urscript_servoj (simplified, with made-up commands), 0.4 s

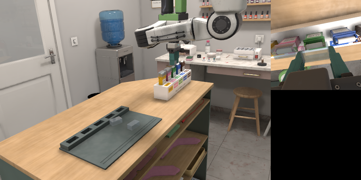R joints -20 80 84 88 -80 -95 -86, 786 -226 185, 0 0 -100, 31 -95 0, 54. Torso joints 527. Base. Camera -157 830 531, 74 -58 -35, -63 -77 -6
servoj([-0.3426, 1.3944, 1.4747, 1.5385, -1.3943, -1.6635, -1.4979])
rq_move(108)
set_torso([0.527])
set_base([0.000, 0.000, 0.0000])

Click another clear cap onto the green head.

servoj([-0.4270, 1.3431, 1.4571, 1.6244, -1.3545, -1.5781, -1.4956])
rq_move(133)
set_base([0.000, 0.000, -0.0002])
